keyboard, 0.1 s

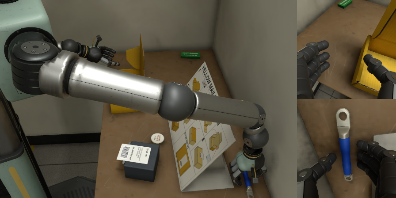R 338 921 619, 9 99 5, -100 9 1, 38, tips 0 -29 145, 23 27 146, 0 27 146, -23 28 147. L -191 823 1247, 79 52 34, 40 -1 -92, 65, tips 0 42 145, 23 -41 147, 0 -40 146, -23 -41 146. Base. Camera 942, -1 66 75, 100 2 0

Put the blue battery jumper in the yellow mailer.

-
